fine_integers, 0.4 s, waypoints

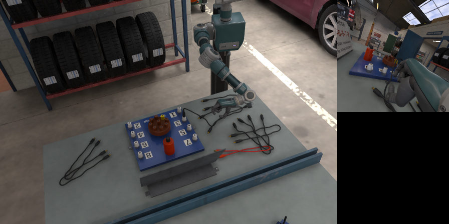R 648 -151 75, 26 -58 -77, -11 -82 57, 14, tips 17 27 107, 17 67 108, 6 44 74, -10 40 66, -21 39 59. Base. Camera 1876 -368 1283, -73 -3 -68, 4 100 -9
64795,-15056,7509,24954,-265,3791,1356,1673,2682,10661,1714,6715,10814,611,4361,7435,-1003,4005,6616,-2111,3859,5946,0,0,0

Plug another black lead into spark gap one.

67878,-16226,5227,27297,-4877,5540,1397,1653,2625,10732,1696,6696,10804,608,4382,7438,-1009,4001,6549,-2069,3865,5947,-9,-7,1
